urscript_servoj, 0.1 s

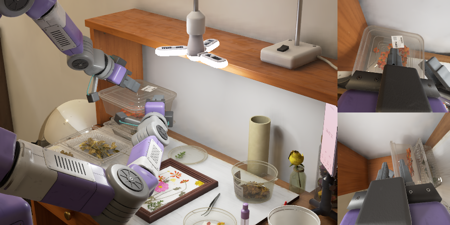R joints 35 115 82 70 16 1 -53, 690 77 126, 73 68 -2, -2 -1 -100, 30. L joints -25 62 -44 89 -36 -18 49, 693 183 150, 78 0 -63, 0 -100 0, 0. Torso joints 213. Camera -248 -988 735, 62 67 -41, 73 -68 -2
servoj([0.6077, 2.0082, 1.4319, 1.2226, 0.2868, 0.0190, -0.9288]) # right
rq_move(174) # right
servoj([-0.4329, 1.0856, -0.7616, 1.5538, -0.6283, -0.3156, 0.8550]) # left
rq_move(255) # left
set_torso([0.213])

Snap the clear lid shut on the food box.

servoj([0.6049, 2.0078, 1.4316, 1.2173, 0.2876, 0.0215, -0.9279]) # right
servoj([-0.4306, 1.1030, -0.7643, 1.5488, -0.6156, -0.3226, 0.8521]) # left
rq_move(254) # left
